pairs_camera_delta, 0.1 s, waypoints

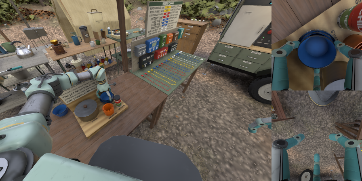R 464 152 309, 0 70 71, -13 -71 69, 77, tips 0 -47 147, 41 24 146, -40 23 146. L -255 44 789, 0 70 71, 70 51 -50, 104, tips 0 61 147, 51 -29 147, -52 -29 147. Base. Head 13 45. Camera 673, 0 -70 -71

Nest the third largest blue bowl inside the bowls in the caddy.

R: position x=+1 y=+0 z=+0 rotation rx=+0.3 ry=-0.2 rz=+0.2 grip=+1 thumb thumb_x=+0 thumb_y=+0 thumb_z=+0 index index_x=+1 index_y=+0 index_z=+0 middle middle_x=+0 middle_y=+0 middle_z=+0 | L: position x=+1 y=+1 z=+1 rotation rx=-0.1 ry=-0.4 rz=-0.4 grip=-15 thumb thumb_x=+0 thumb_y=-5 thumb_z=+0 index index_x=-11 index_y=+3 index_z=+0 middle middle_x=+11 middle_y=+4 middle_z=+0 | base forward=+0 left=+1 turn_left=+0.0 | head pan=-0.2 tilt=+0.0
